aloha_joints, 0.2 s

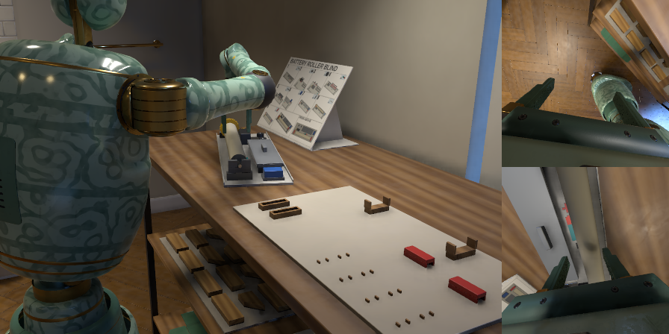R joints 102 7 -76 62 -142 124 148, 617 -38 98, 1 0 -100, -67 74 0, 62. L joints 112 90 -81 132 147 -128 89, 361 382 128, 0 0 -100, 0 -100 0, 110. Torso joints 206. Base. Camera -577 -955 442, 77 56 -30, 58 -81 -1
[1.949, 1.571, -1.411, 2.310, 2.560, -2.228, 1.553, 1.00, 1.785, 0.122, -1.335, 1.079, -2.482, 2.171, 2.588, 0.56, 0.206, 0.000, 0.000, 0.000]

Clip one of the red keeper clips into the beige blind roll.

[1.949, 1.571, -1.410, 2.311, 2.561, -2.229, 1.554, 1.00, 1.772, 0.357, -1.328, 1.396, -2.456, 2.226, 2.613, 0.30, 0.206, 0.000, 0.000, 0.000]
